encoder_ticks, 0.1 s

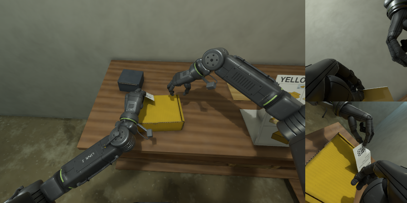R joints 62 39 -60 90 88 -70 -43, 546 -111 970, 9 -3 -100, 12 99 -2, 36, tips 13 15 104, 20 63 105, 5 63 105, -8 34 56, -18 33 50. L joints 15 27 -50 118 -55 -46 82, 522 38 981, 83 -23 -52, -52 3 -85, 0, tips 13 -36 103, 19 -43 104, 4 -41 104, -9 -36 47, -18 -35 43. Torso joints 754. Base. Head 0 50. Camera 130 0 1419, 64 0 -77, 0 -100 0
2753,2490,1363,3077,3047,1253,1564,36,13,15,104,20,63,105,5,63,105,-8,34,56,-18,33,50,2214,2355,1474,3385,1418,1528,2977,0,13,-36,103,19,-43,104,4,-41,104,-9,-36,47,-18,-35,43,754,0,0,2048,2047,2622

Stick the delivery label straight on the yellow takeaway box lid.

2753,2490,1362,3075,3046,1254,1563,35,12,15,105,20,63,105,5,63,105,-9,34,56,-18,33,51,2162,2276,1430,3370,1293,1459,2994,0,13,-45,99,18,-39,103,4,-38,102,-9,-36,47,-18,-34,43,755,0,0,2048,2047,2621
